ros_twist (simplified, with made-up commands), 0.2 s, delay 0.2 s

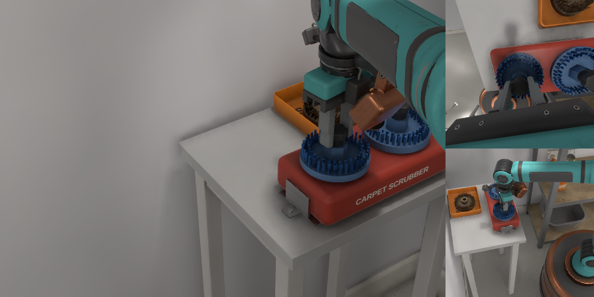R 552 -189 124, 0 0 -100, 17 -99 0, 33. Camera -140 375 753, 71 -37 -60, -49 -87 -3

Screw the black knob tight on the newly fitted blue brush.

twist: {linear: {x: 0.000, y: -0.001, z: 0.000}, angular: {x: 0.00, y: 0.00, z: 0.00}}
gripper: {position: 0.075}
